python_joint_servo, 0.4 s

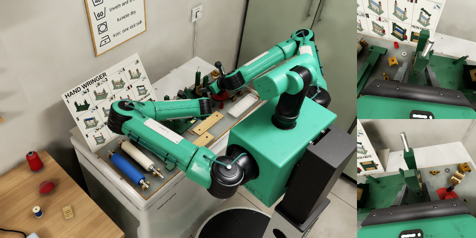R joints 93 53 -109 131 -150 67 -92, 575 -196 112, 74 8 -67, 12 -99 0, 48. L joints 98 18 -112 123 -138 91 -61, 547 33 112, 74 9 -67, 12 -99 0, 48. Torso joints 627. Camera -268 775 1267, 49 -46 -74, -67 -74 2
right.servo_j([1.626, 0.931, -1.910, 2.281, -2.621, 1.174, -1.600])
right.gripper.move(0.048)
left.servo_j([1.711, 0.315, -1.954, 2.141, -2.414, 1.584, -1.061])
left.gripper.move(0.048)
torso.move(0.627)

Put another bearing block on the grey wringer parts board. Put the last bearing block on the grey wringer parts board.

right.servo_j([1.591, 0.915, -1.916, 2.245, -2.661, 1.152, -1.590])
left.servo_j([1.685, 0.314, -1.981, 2.111, -2.454, 1.556, -1.061])
